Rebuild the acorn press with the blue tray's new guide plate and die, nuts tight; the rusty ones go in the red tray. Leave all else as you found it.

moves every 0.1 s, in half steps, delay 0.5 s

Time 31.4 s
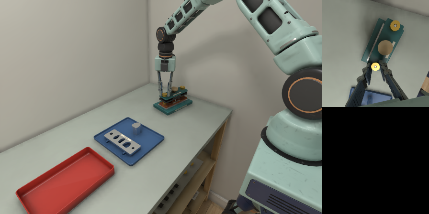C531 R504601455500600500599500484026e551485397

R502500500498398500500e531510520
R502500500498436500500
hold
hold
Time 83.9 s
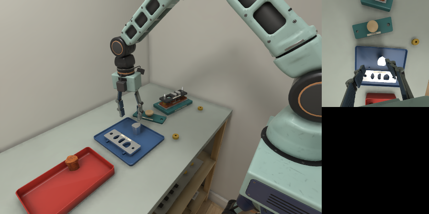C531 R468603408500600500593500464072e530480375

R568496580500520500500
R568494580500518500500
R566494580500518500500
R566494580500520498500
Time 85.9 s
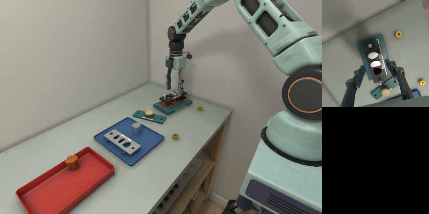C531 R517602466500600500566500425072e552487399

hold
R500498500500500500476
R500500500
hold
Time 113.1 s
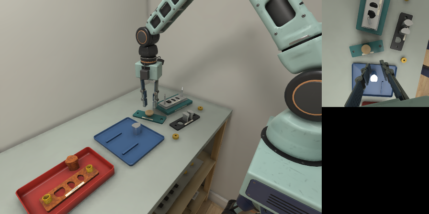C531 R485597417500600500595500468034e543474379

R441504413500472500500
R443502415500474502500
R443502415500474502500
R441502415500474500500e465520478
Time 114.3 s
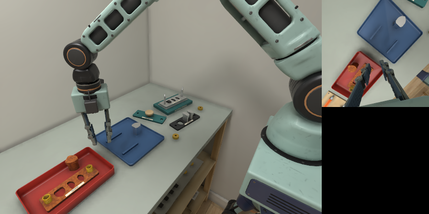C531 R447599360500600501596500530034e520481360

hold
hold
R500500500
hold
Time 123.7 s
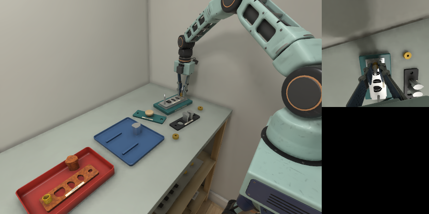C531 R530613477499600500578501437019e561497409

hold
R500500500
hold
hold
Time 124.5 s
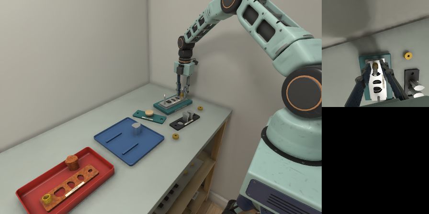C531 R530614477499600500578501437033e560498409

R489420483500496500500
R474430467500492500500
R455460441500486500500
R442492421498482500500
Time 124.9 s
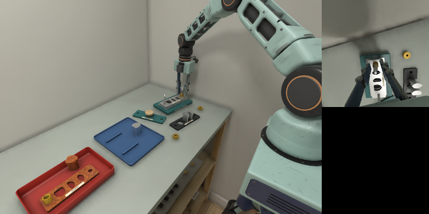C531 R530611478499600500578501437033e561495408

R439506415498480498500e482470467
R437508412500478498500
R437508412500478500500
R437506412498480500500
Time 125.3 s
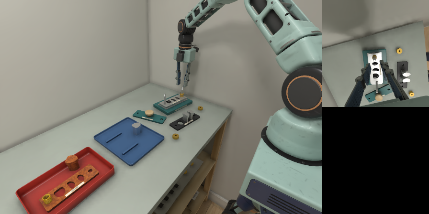C531 R528595475499600501579501439033e561486401

R439506415498480500500
R437506414500480500500
R437506412500480500500
R437506412498478500500
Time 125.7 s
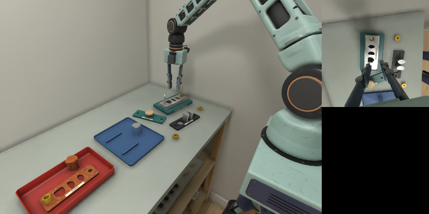C531 R514593456500600501588501452033e557478393

R439506415498480500500e477496477
R439506415500480500500
R439506415500480500500
R435506412498478500500
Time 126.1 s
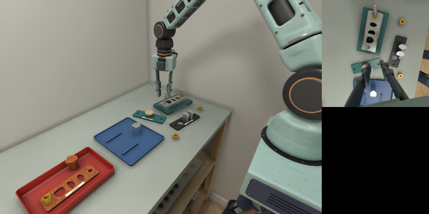C531 R500595437500600501594500466033e551474385

R437508414498478500500
R437508414500480502500
R437506414500480502500
R437506412500480500500
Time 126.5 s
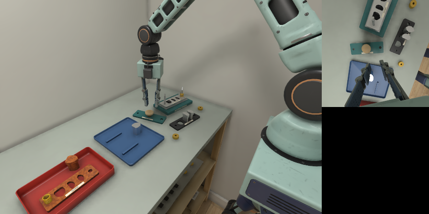C531 R487596417500600501598500482033e545472379

R439506415500480500500e463516478
R439506415500480500500
R438506417500480500500
R435508412498478500500
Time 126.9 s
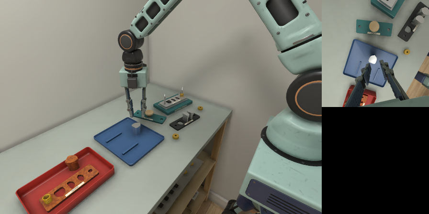C531 R473598398500600500600500498033e537473373

R435508412498478502500
R437506414500480502500
R437506412500480502500
R437508412500480500500
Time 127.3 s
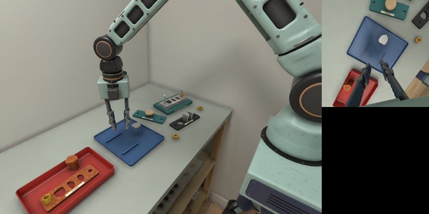C531 R459599379500600501599500513033e529476367

R438508417500480500500e458542468
R437506414500478502500
R437506414500478502500
R439508413500480502500
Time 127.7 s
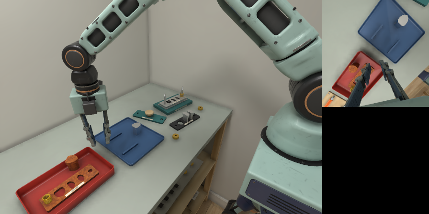C531 R445600360500600500596500529033e519482359

R444518423500482502500
R453526437500484500500
R472532462
R489530485498498502500
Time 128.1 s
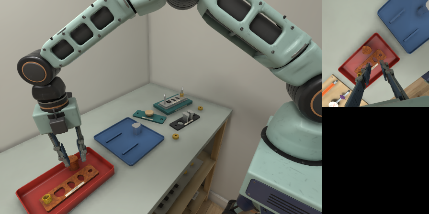C531 R432602341500600500590499543033e509492351

R498518500
hold
hold
hold
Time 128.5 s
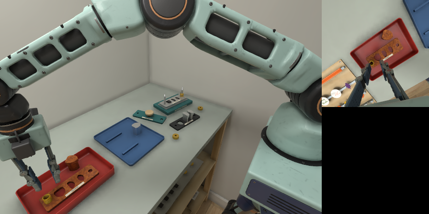C531 R420605324501600501583499556033e500505340

hold
hold
R498510500
R498524500
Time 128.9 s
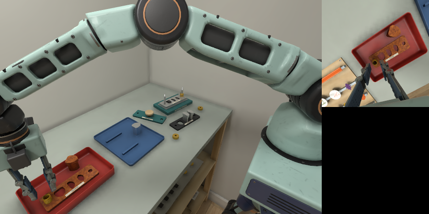C531 R418610322500600500583500556033e499509339

R500534500
R500536500502498500500
R498530500
R500526498500500500500
R500512500
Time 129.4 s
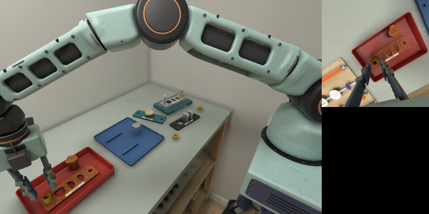C531 R418610322500600500583500556033e499509339

hold
hold
R500500500500500500482
hold
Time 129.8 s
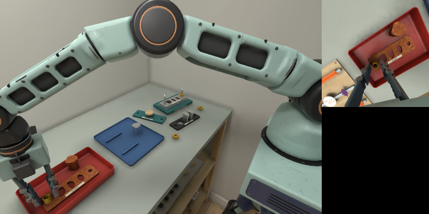C531 R418617322500600501582499557033e497513338

hold
hold
hold
hold
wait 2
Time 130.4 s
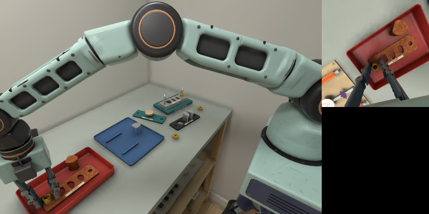C531 R418619322500600500582500557033e497514339

hold
R500500500500500500496
hold
hold
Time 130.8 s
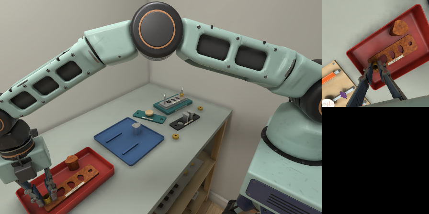C531 R418619322500600500582500557019e497514339

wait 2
R500484500
R502466504
R515450523500504500500
R530448546500510500500e526440539
R544460569500516500500
R556478583498520498500
R559486589498522498500
R559486591500522498500
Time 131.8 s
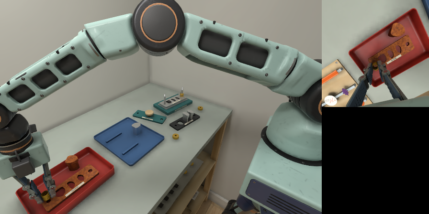C531 R419614323500600500583500556019e498512339

R561486591502520498500
R561488589500520500500
R559486591500520500500
R557486589500520498500e544472542
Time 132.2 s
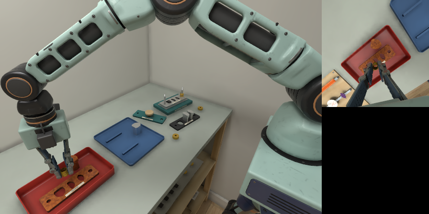C531 R429607338500600500589500546019e505498349

R559486589500522498500
R559486589500522498500
R559486591500520500500
R557488589500520500500
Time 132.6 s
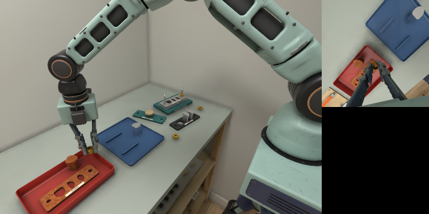C531 R442604358499600500595501531019e515487358

R559488591500520498500
R559486589500520498500
R559486589500520500500
R559486589502522500500e540490532
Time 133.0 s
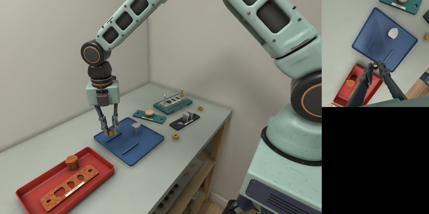C531 R454601378500600500599500515019e524481367

R559486587502522498500
R557486589500520498500
R557486589500520500500
R557488589500520500500
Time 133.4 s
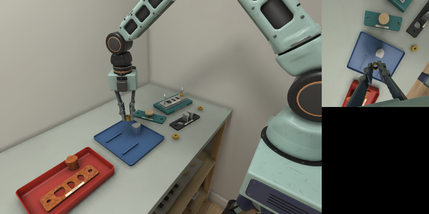C531 R467598398500600500600500500019e533477373

R559488591502520500500
R559486591502522500500
R559486589500520500500
R557488589500520500500
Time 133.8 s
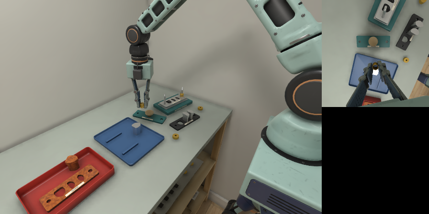C531 R480595418500600500599500484019e541475380

R552500581500520498500
R544510569502516500500e518524533
R526522541502510500500
R511526517
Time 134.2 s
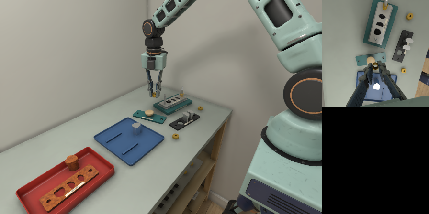C531 R493592438500600500595500469019e547476386

R500518502
hold
hold
hold
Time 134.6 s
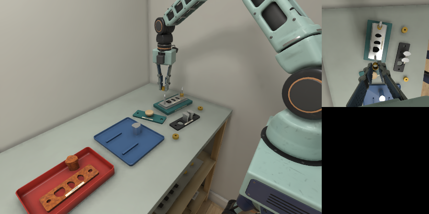C531 R503593454500600500590500456019e552481393

R500500500
hold
hold
R500504498
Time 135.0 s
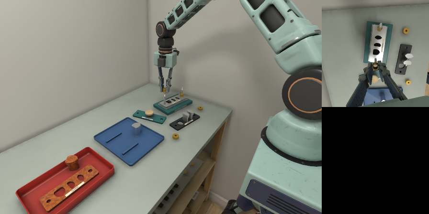C531 R504596455500600501590500456019e552483395

R500510498500500502500
R502516498
R502520500
R500524500
R498522500
R500518500
R502516500
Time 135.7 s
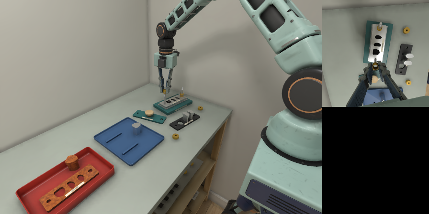C531 R504597455499600501590501456019e552483395

R500510500
hold
hold
hold
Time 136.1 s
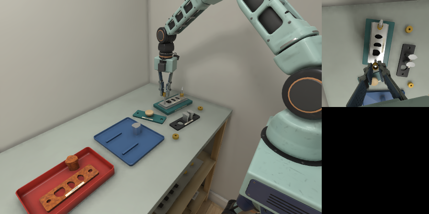C531 R504602455499600500590501456019e551485396

R502510500
R502524500
R500534500
R498536500
R500528500
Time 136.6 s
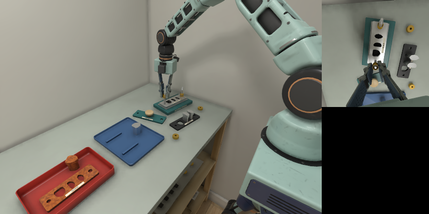C531 R504604455499600500590501456019e551486397

R500518500
R500512498
R500510498
R500506500
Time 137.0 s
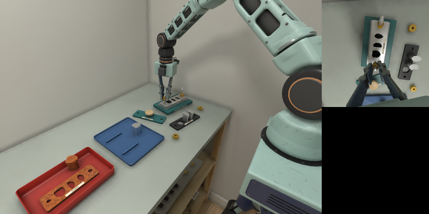C531 R504608455499600500590501456019e550488398

hold
hold
R500504500500500500515
hold
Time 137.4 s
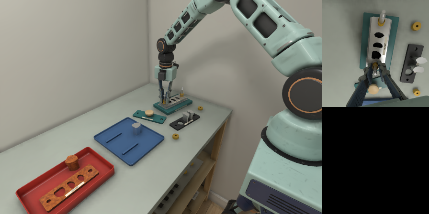C531 R504613455499600500590501456019e549490399

hold
hold
hold
hold
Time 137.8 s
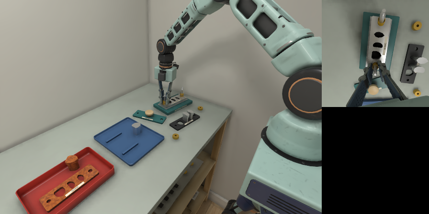C531 R504613455499600501590501456019e549491400

R500486502
R500468502
R500448500
R502436498498500500538
R504424496
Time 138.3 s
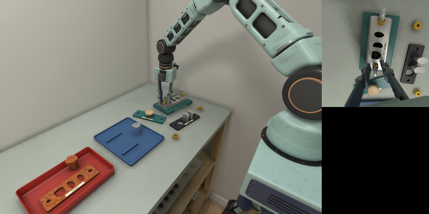C531 R504614455499600501590501456034e549491400

R511428487500502500500
R532460464500514500500e526452469
R553498443500526498500e530452466
R564522433498528498500e524458465
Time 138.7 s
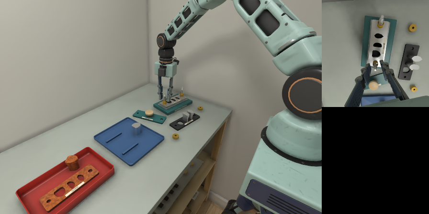C531 R504605455499600501590501456034e550487398

R562526431498528498500e520464465
R562528433500528500500
R562528435500526500500
R549534447498522498500
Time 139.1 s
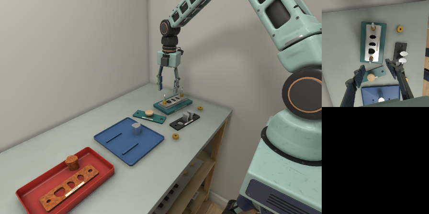C531 R509594449499600501586501450072e554478392

R534542460498516498500
R519538479498508498500
R508528492
R502514498
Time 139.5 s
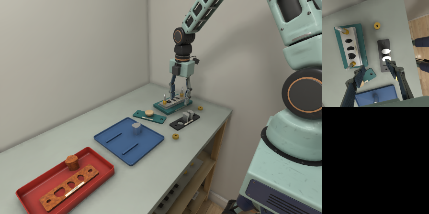C531 R523600435499600501574501432072e559469384

R500506498500500500500
hold
hold
hold
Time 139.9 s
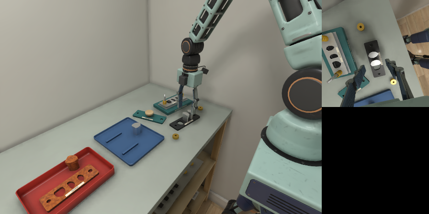C531 R530608428500600500567500426072e560468382

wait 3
R500510502
R500522502500502500500
R498532502
R498536502
R500538502
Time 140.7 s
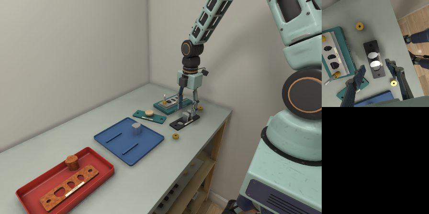C531 R530609427500600500567500426072e559469383

R500536500
R500530500
R500522500
R500512500
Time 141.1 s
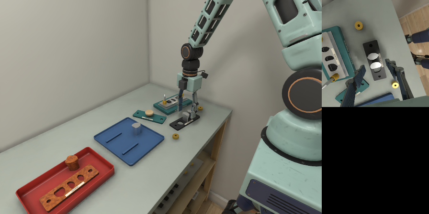C531 R530613428500600500566500425072e557471386

hold
hold
R500500500500500500476
hold
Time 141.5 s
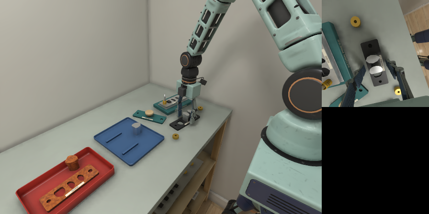C531 R529621428500600500566500425072e555476390

hold
hold
hold
hold
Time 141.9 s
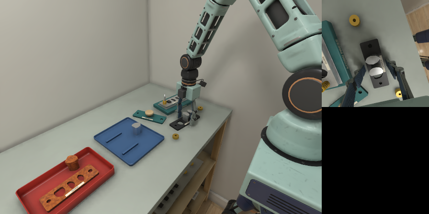C531 R529623428500600500566500425072e554477391

hold
hold
R500482502
R500462502
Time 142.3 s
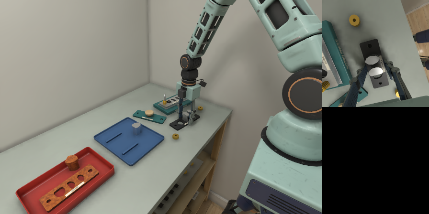C531 R529623428500600500566500425057e554477391

R500442502
R498428508
R486428535
R476432567e514496503
R471442585
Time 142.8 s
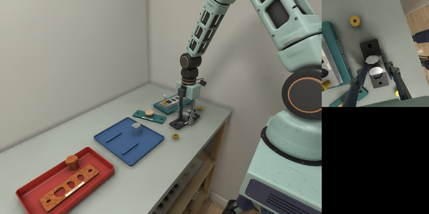C531 R529621428500600500566500425057e555476390

R471448595
R469452594
R469454592502500500500
R469464588
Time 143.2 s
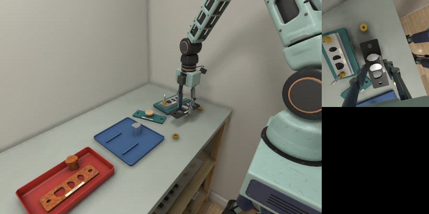C531 R528607433500600500566500425057e558470384

R474480575
R483500549
R495516520
R500512502
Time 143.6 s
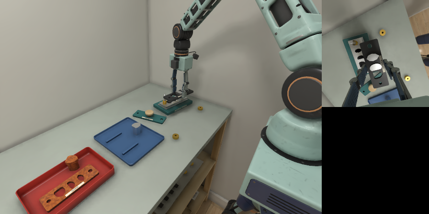C531 R521596453500600499566499425057e558475390

R500500500
hold
hold
hold
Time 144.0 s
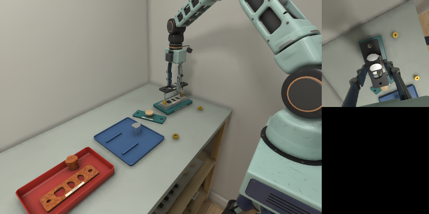C531 R516595466500600499566499425057e555485398

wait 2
R502498498500498498500
R504502496
R502510496
R502516498
R500518500
R500516500
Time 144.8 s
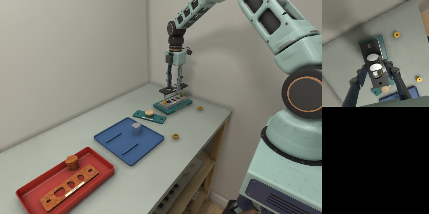C531 R516596466500600500566500425057e554486398

R500514498
R500510498
R502504498502500500500
hold
